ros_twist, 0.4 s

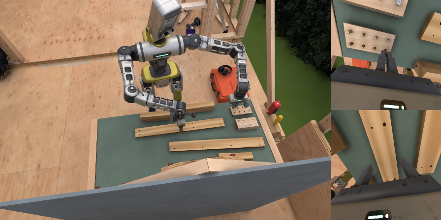R 464 24 76, 0 0 -100, 100 -10 0, 78. L 419 421 77, 0 0 -100, -11 -99 0, 6. Base. Camera 1082 -165 1317, -52 8 -85, 23 97 -4

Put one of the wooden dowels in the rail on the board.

right_twist: {linear: {x: 0.000, y: 0.000, z: 0.000}, angular: {x: 0.00, y: 0.00, z: 0.00}}
right_gripper: {position: 0.078}
left_twist: {linear: {x: 0.104, y: -0.107, z: 0.053}, angular: {x: 0.02, y: -0.07, z: 0.00}}
left_gripper: {position: 0.000}
cmd_vel: {linear: {x: 0.000, y: 0.000}, angular: {z: 0.000}}
